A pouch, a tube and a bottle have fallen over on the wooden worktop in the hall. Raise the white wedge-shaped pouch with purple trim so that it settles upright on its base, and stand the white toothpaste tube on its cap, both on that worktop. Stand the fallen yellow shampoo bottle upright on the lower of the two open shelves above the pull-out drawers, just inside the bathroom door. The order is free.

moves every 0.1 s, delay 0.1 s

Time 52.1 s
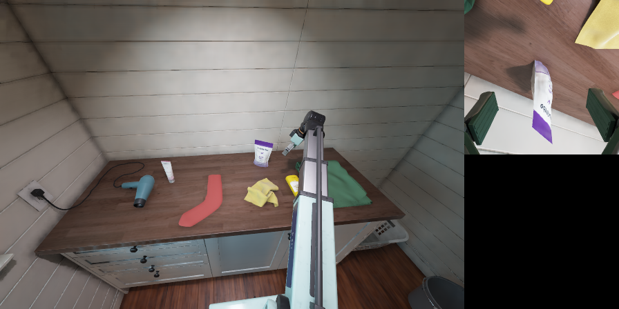C537 R584633426477594526427501431096e589587388 E494537

R525531450501520500500
R522531450500519500500
R520531452499518500500
R517531453499518499500
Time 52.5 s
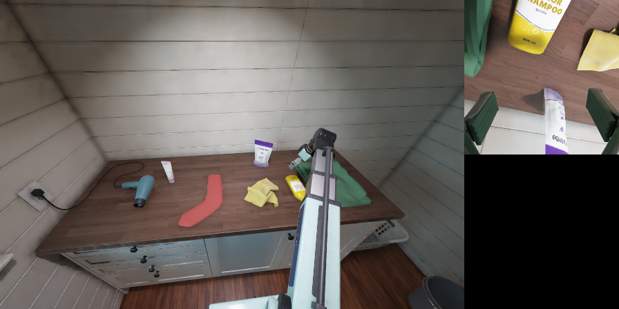C537 R592643410483593531414501448096e591595373 E494537

R515532453499518500500
R513532452499517500500
R512531452499517500500
R510530453499516500500
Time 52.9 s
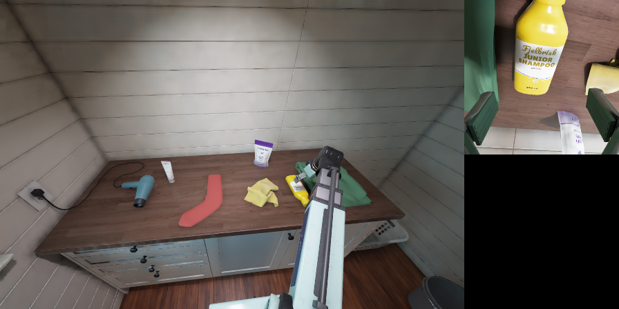C537 R597656391490594533404501471096e591608350 E494537

R507526458499514500500
R505521466499512500500
R503514477500508500500
R502508487500505500500
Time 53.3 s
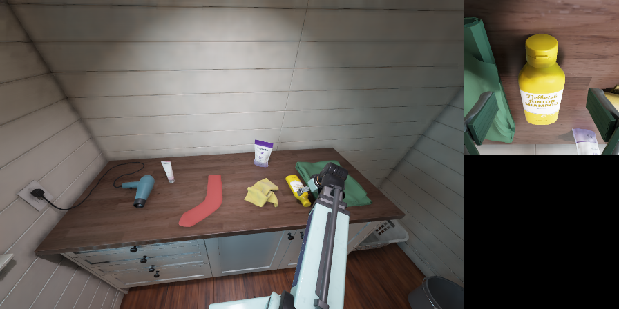C537 R600664378495594534401500486096e590614338 E494537

R501504494
hold
hold
hold
R499500505
